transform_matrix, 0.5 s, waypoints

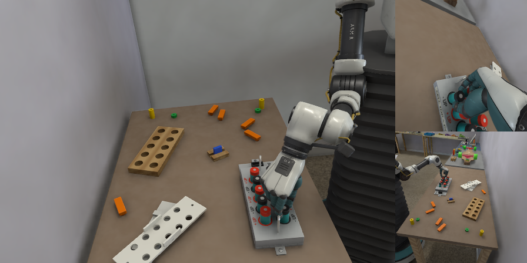R 553 -212 69, -3 0 -100, 97 -26 -3, 16, tips 15 25 125, 15 67 126, 7 45 63, -10 43 56, -22 41 51. Base. Camera 1097 -84 667, -70 -45 -55, -48 87 -10
matrix: 0.258 0.966 -0.027 0.553 0.966 -0.258 -0.002 -0.212 -0.009 -0.025 -1.000 0.069; gripper: 0.016; thumb: 0.015 0.025 0.125; index: 0.015 0.067 0.126; middle: 0.007 0.045 0.063; ring: -0.010 0.043 0.056; little: -0.022 0.041 0.051
base: 0.000 0.000 0.000

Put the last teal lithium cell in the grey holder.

matrix: 0.258 0.966 -0.027 0.553 0.966 -0.258 -0.002 -0.212 -0.009 -0.025 -1.000 0.076; gripper: 0.020; thumb: 0.015 0.022 0.125; index: 0.015 0.072 0.126; middle: 0.006 0.044 0.073; ring: -0.010 0.040 0.065; little: -0.021 0.040 0.057
